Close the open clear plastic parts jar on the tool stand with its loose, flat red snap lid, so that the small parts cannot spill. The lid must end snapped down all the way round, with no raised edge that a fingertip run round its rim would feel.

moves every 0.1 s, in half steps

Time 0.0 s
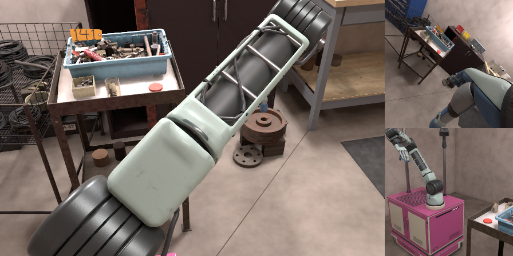C538 R533600409500600500482500598081t513490603i518589604m503590605r489590602l476588586e476584307

R498498499t500501500i500499500m500499500r500499500
R493502510t500505501i500495501m500495500r500495500l500497502
R484506526i500493501
R472510549t500506501m500495500r500495500l500497502
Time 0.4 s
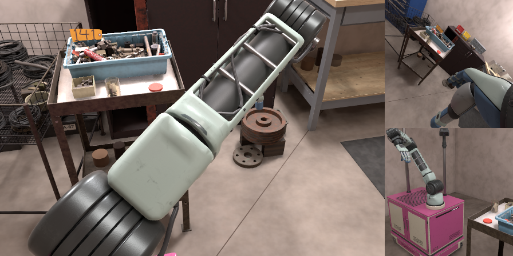C538 R531601413500600500481500598077t513494604i518583605m503585605r490585602l476585587e476583309

R463516569t500503501i500499500m500499500r500496500l500496502
R457520585t500509501i500497500m500498500
R453522589t500501500i500499500m500497500
R452522591t500504500i500497500m500498500
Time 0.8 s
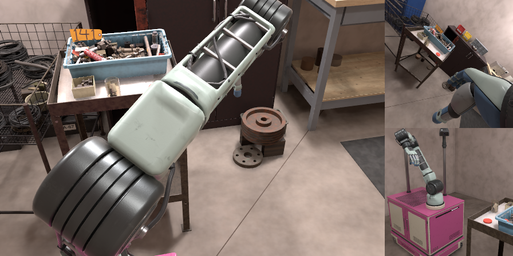C538 R522606431500600500481500598069t513500605i518580605m503582605r490582602l476582589e476578317

R453522589t500497499i500501500
R452522591m500499500
R452524591
R454522588
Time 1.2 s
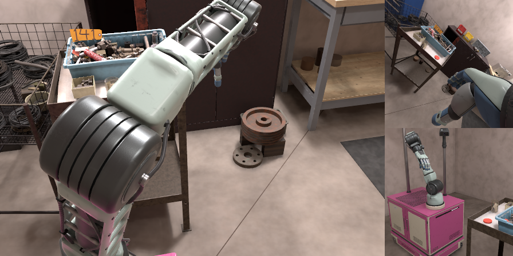C538 R512611451500600500481500598071t513498604i518581605m503581605r490582602l476582589e474572331

R455522591
R452522591
R452522591
R453522589
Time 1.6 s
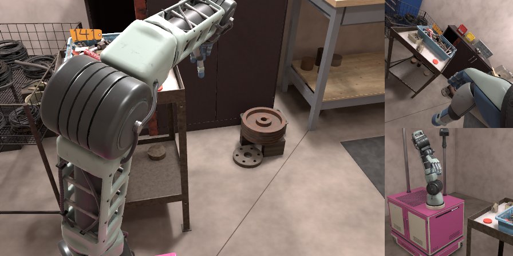C538 R502616472500600500481500598071t513498604i518581605m503581605r490582602l476582589e470567348

R453522589
R459518581503500500500
R465516566
R470514555
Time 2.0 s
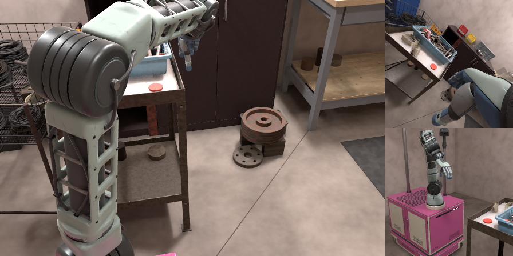C538 R494621488500600501481499598071t513498604i518581605m503581605r490582602l476582589e460564366

R470510555e388498602
R466512564e372508620
R462516574e397520616
R462520581e430526605
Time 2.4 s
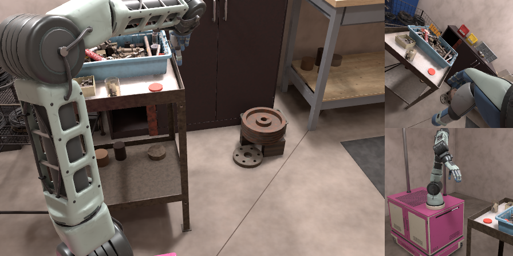C538 R487625503500600501481499598071t513498604i518581605m503581605r490582602l476582589e437565390

R455522586502500501500e447530595
R452524591e455534591
R453522589e464536585
R455520591e469538581
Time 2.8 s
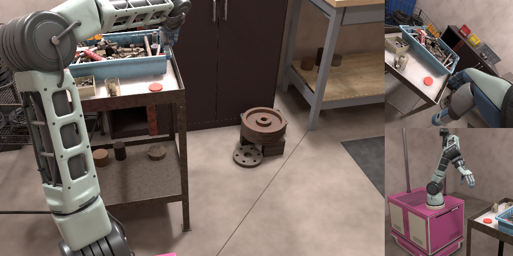C538 R477630523500600501481499598071t513498604i518581605m503581605r490582602l476582589e427572410

R456520589e472540576
R454530588e475544576
R455540583e479544571
R461552575e481544565
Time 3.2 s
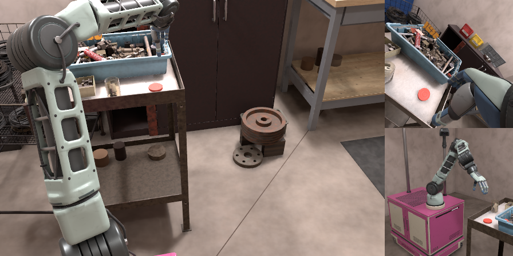C538 R467638542500600501481499598071t513498604i518581605m503581605r490582602l476582589e422581426

R465566566e484544560
R473580552e486540551
R480586538e490536542
R488582523e492528531
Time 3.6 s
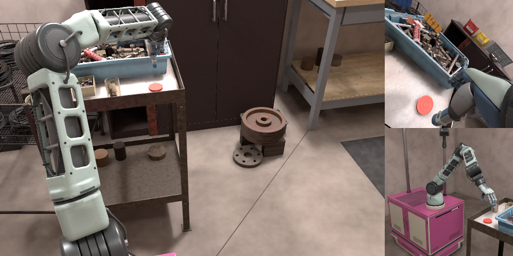C538 R462656553500600501481499598071t513498604i518581605m503581605r490582602l476582589e419590438

R492572511e495520524
R496546502e498512513
R498524499e500506507
R501508498e500502503
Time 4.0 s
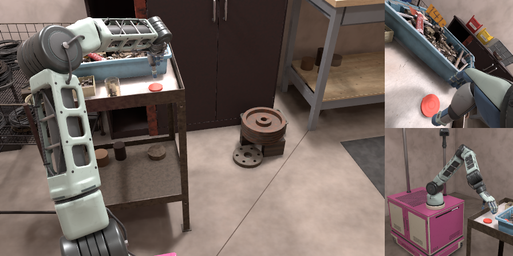C538 R461666554500600501481499598071t513498604i518581605m503581605r490582602l476582589e418593441

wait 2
R500496497
hold
R500496497
R499494494
hold
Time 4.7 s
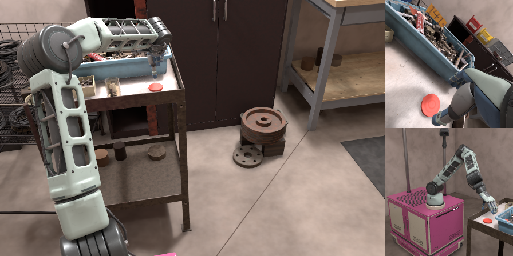C538 R461665554500600501481499598071t513498604i518581605m503581605r490582602l476582589e418593441

hold
R500496500
hold
R500502497
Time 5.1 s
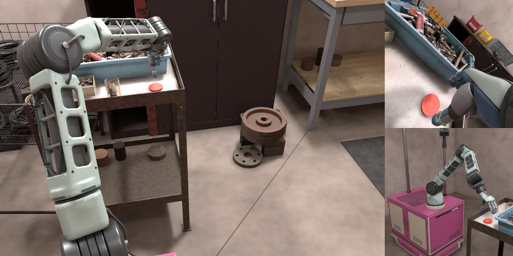C538 R462665554500600501481499598071t513498604i518581605m503581605r490582602l476582589e418593441

R500518497
R500538497
R500558497501498498500e498514516
R501564498e498518520
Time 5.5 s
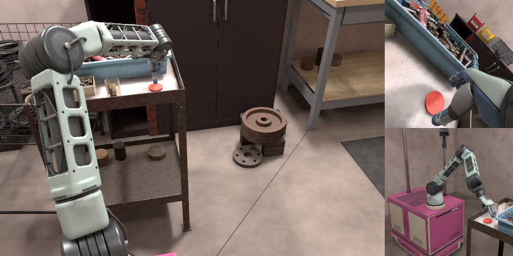C538 R462673554500600501481499598071t513498604i518581605m503581605r490582602l476582589e418595442

R498556499
R500540497
R500526497
R501518498
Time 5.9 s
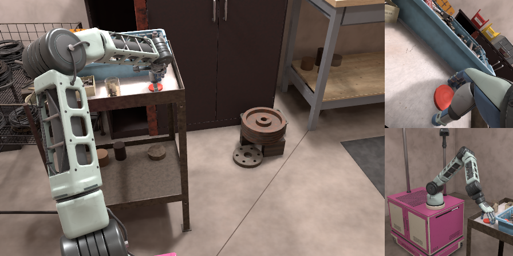C538 R462683554500600502480498598071t513497604i518581605m503581605r490582602l476582589e418597445

R500510497
R500510497m500501500
hold
Rm500501501
R500508497t500501501
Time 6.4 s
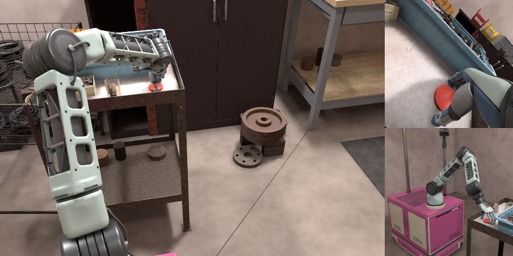C538 R462683554500600501480499598072t513497604i518581605m504581605r490582602l476582589e418597446

R500504497
R500500497t500508501i500495500m500494501r500494500l501497501
Rt500511500i500489500m500488500r500488500l501492503
Ri500489500r500488500l500492502
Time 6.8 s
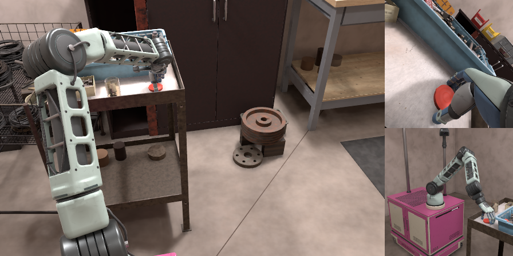C538 R462683554500600502480499598064t513500605i518575606m504576605r490576602l477578590e418597445

Rt500510500i500496500m500495500r500495500l500492501
Rt500504500r500497500
Rt501515500i500493500m500496500r500499500
Rt501527497i500486498m500492499
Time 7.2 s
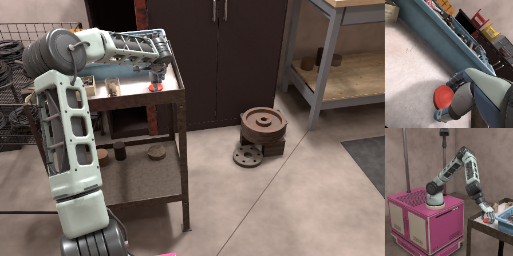C538 R462683554500600501480499598051t513505605i518568606m504569605r490569602l477570591e418597445

Rt502535493i500482497m500490498
Rt502531494i499485497r500495500l500495500
Rt502527495m500490498r500492500l500493500
Rt502521497i499487498m500492499
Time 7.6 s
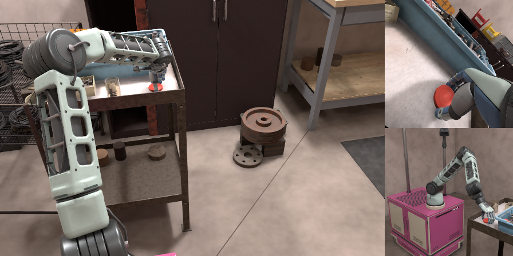C538 R462683554500600501480499598048t512508604i517568605m503568605r490563602l477565591e418597445

Rt501516498i500490499m500493499
Rt501512499i500493499m500495499
R500498497t501507500i500495500m500496500
R500486497t501506500i500496500m500497500
R498468496502502501500
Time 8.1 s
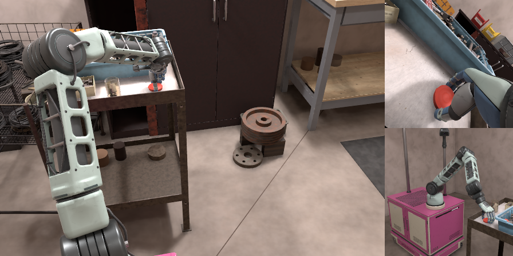C538 R461681554500600501480499598050t513506604i517568605m503568606r490561602l477563591e418597445

R496442495502506501500t500509500i500494500m500496499e487486481
R489424492500508500500t500511500m500495499
R475412487500508500500
R464408479500510500500t500512499i500493499
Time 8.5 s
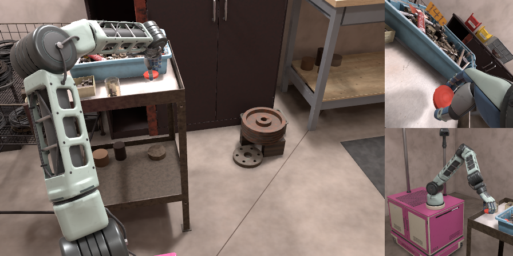C538 R458665552500600502486498599049t513506605i517568606m503568605r490561602l477563591e415592439

R448418470500510500500t500513499e458472445
R432432464500510500500
R420452457500512500500t500512499
R415468454500512500500t500511499i500494499
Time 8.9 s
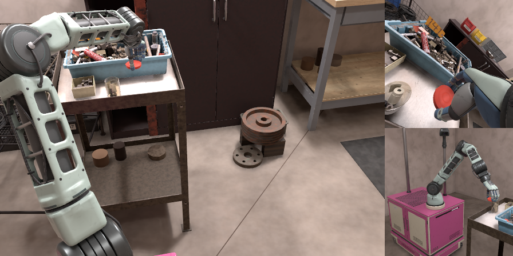C538 R442653544500600502495498600049t513506604i517568605m503568605r490561602l477563591e406586425

R413484453498510499500e444490438
R423492457500506500500t499510500i500495500m500496499e445496446
R437498467500504500500t499509500e460500459
R459500478
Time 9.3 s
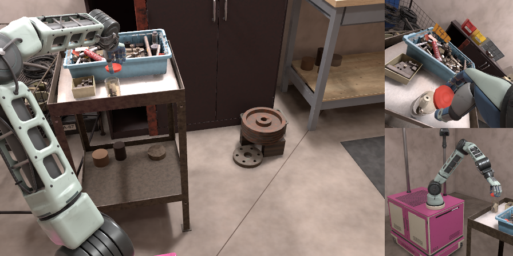C538 R427651536500600502499498600050t512506604i517568605m503568605r490561602l477563591e395585414

R478500486t500510500
R493498493t501511500
hold
Ri500494499
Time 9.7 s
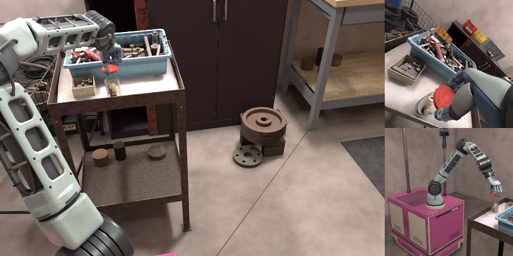C538 R425652535500600501499499600049t512506604i517568606m503568605r490561602l477563591e394584411

R498498499t500512499
Rm501495499
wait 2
R501498498t500511500
Rt501510500m500496500
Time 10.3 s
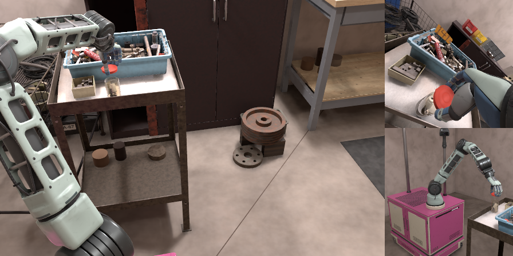C538 R425652535500600501499499600049t512506604i518568605m504568605r490561602l477563591e394584412

R501498498i500495500
Rt501511500
Ri500494500m500496499
R501498498
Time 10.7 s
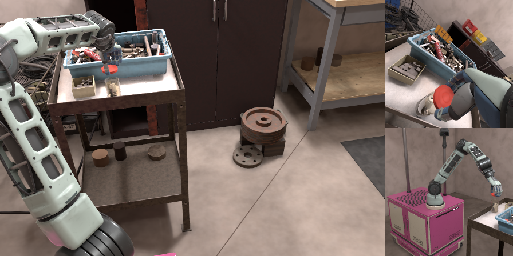C538 R425652535500600501499499600049t513506605i518568605m504568606r490561602l477563591e394584412

R500504497506502499500
R499514494512504497500t500512499m500495499
R497522493518504496500
R499528494522504496500
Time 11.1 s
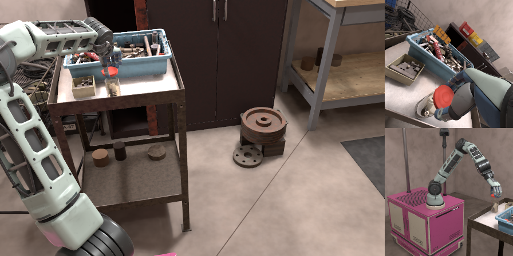C538 R425655535502600509501491600049t513506604i518568606m504568605r490561602l477563591e394583409

R500528493520504497500
R500522493511504498500t501510500
R501514496504502498500m500496499
R500510497t500509500i499495499
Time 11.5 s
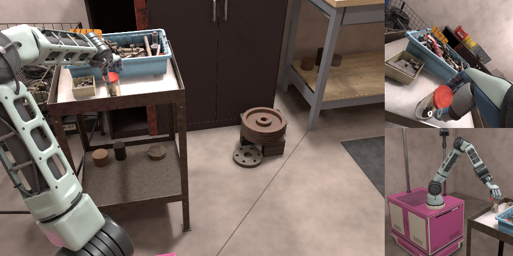C538 R425660534504598518503481598049t513506604i518568606m504568605r490561602l477563591e398580406

R502506501t500510499
R501502506t500512499i500494499e496506509
R500500507497498500500m500496499e485512514
R499500504490498500500t500511500e474520516
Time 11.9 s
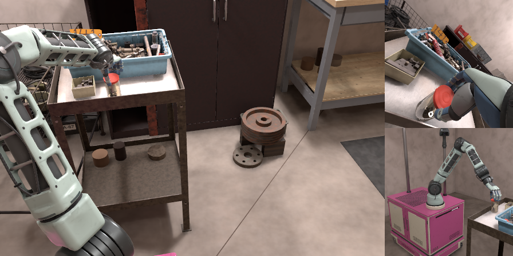C538 R425662536504598518503482598049t513506604i518568605m504568605r490561602l477563591e397581408

R499498504487500501500t500510500i500495500
R498498503486500500500
R500498503484500498500t501511500
R500502503483500500500i500494500
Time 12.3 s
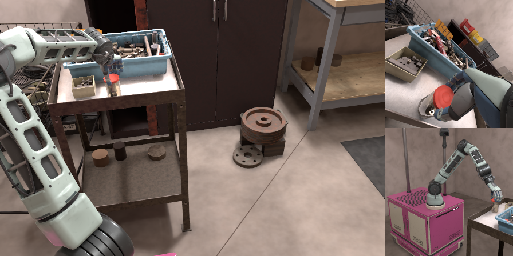C538 R425662536505600507503493600049t513506604i518568605m504568605r490561602l477563591e391587413

R502504501489500502500t501512500
R501504498
R501504498i499494499
Rt500513499i499493499m500495499
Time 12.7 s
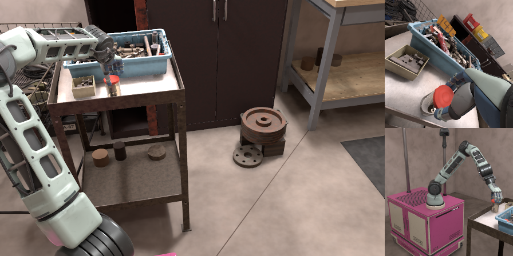C538 R425663537504600501503498600049t513506605i518568606m504568605r490561602l477563591e390588415

Rt500514499
hold
Rt500513499
Rt500506500i500497500m500498500
Rt500499500i500501500m500501500
Rt500498500i500502500m500502500r500502500l500502500
Rt500497500i500503500m500503500r500504500l500504500
Rt500497500i500504500m500504500r500505500l500505500
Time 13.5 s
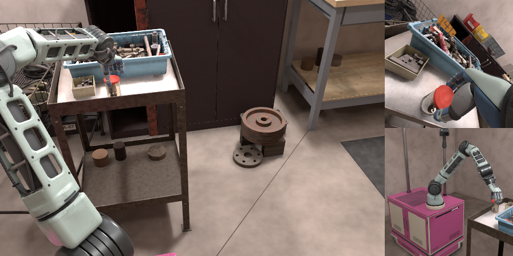C538 R425664537504600501503498600054t513504605i517570605m504570605r490563602l477565591e390588415

Rt500497500i500506500m500506500r500510500l500510500
Rt499500500r500512500l500510500
Rt500501500r500509500l501505500
R501488496500502503500l500502499
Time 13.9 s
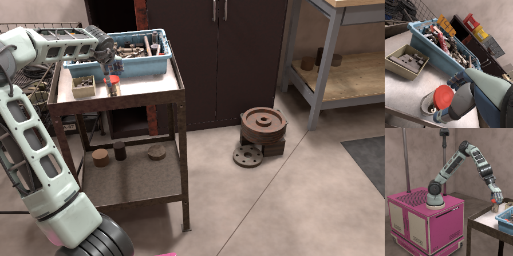C538 R425664537504600502503498600061t512502605i517575605m504575605r490575602l477576591e390588415

R502474494500502507500t500502500i500499500m500498500r500499500l500499500
R502474494t500510500i500491500m500490500r500490500l500491500
R502486497500500503500t500512500i500489500m500488500r500489500l500489500
Rt500511500i500489500m500488500r500488500
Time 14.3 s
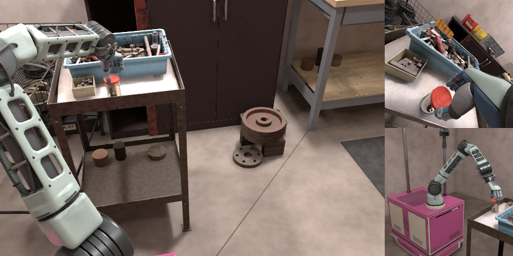C538 R425660536500600501503499600045t513510605i517568606m504567605r490568603l477566592e392587414

R501498498t500505500i500495500m500495500r500495500l500498499
Rt500503500i500495500m500497500r500496500l500498500
Rt500503500
Rt500504499i500497499m500498499
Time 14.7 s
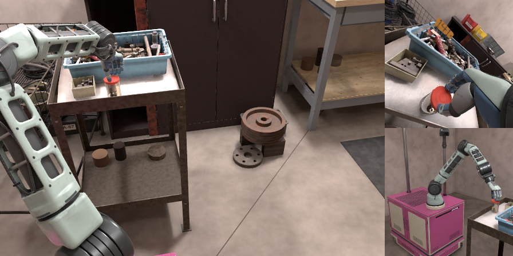C538 R425660536500600501503499600032t513516605i517561606m504561605r490561603l477563592e392587414

Rt500501500i500499500m500499500
R501502498t500501500
R500508497
R500512497
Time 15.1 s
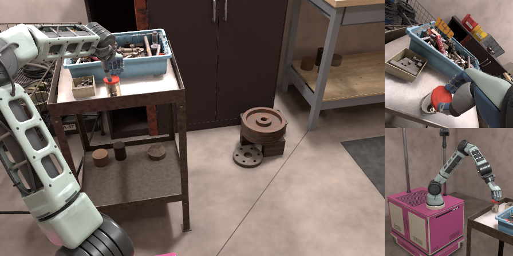C538 R425661536500600502503498600030t513518604i517560605m504560605r490561603l477562592e392587414

R501516498
R501524498e494508508
R500530497
R500532497i500501500
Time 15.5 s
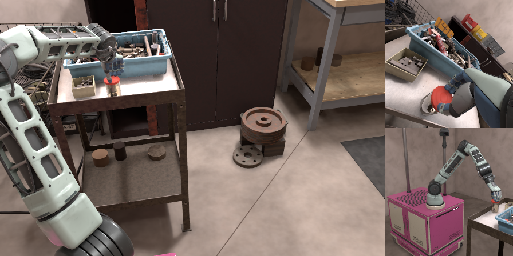C538 R426661536500600502504498600030t513517604i517559605m504560605r490561603l477562592e392587415

R500532497t500502500
hold
Rt500506499i500497500m500499500
Rt501511499i500495500m500498500
R500522497t501514498i500493499m500497500
R498508496
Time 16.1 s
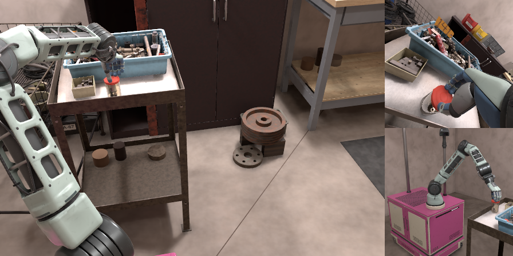C538 R426661536500600501504499600026t513520604i518559605m504557605r490561603l477562592e392587415

R500494497t500512498i500494499
R498476499t500506499i500499500m500501500
R501448496t499492502i500505501m500502501r500498500l500499500
R501428491i500506501m500503501r500499500e498490479
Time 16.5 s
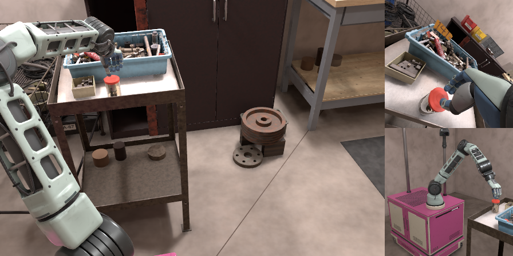C538 R425654536500600501503499600021t513524604i518557605m504558605r490560603l477562592e392586413

R504420478t500484502i500512501m500510501r500508500l500507500e501484468
R503422458t500480500i500518500m500515500r500517500l500516499e506476450
R508434437t500477500i500520500m500519500r500518500l500520496e512466432
R510452421i500515500m500516500r500515499l500513496e514466422
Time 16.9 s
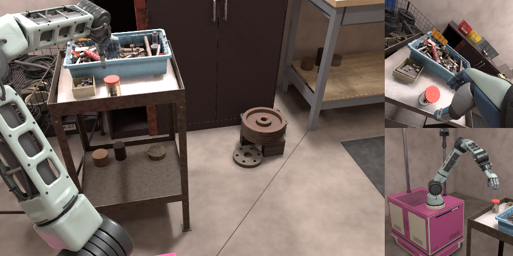C538 R426640525500600502503498600064t513501605i518578606m504576606r489577603l477579590e393581403

R509466418e515468420
R510472421e513474423
R508480437
R505484455
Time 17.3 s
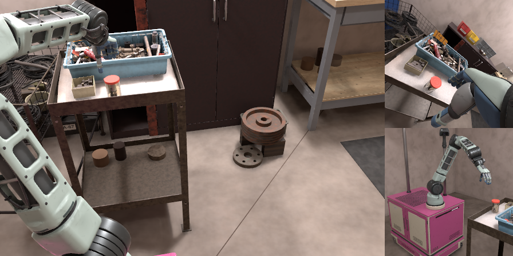C538 R428635511500600502503498600075t512496604i518583606m504583606r489583602l477581589e396575387

R504490474
hold
hold
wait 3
R500496497
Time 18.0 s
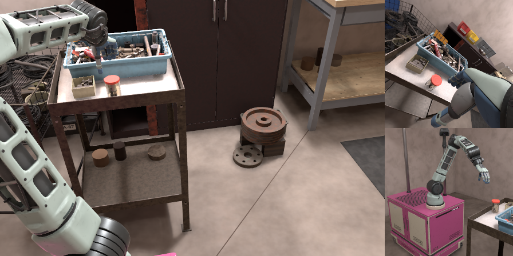C538 R429634509500600502503498600075t512496604i518583606m504583606r489583602l477581589e396574384

R498496496
hold
hold
hold
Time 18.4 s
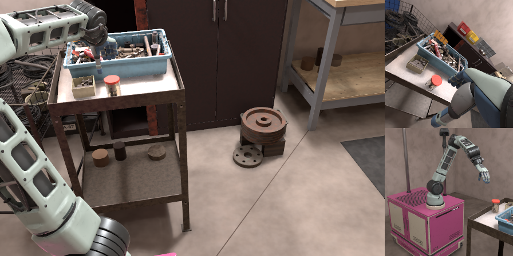C538 R428634508500600502503498600075t512496604i518583606m504583606r489583602l477581589e396575383

hold
hold
hold
hold
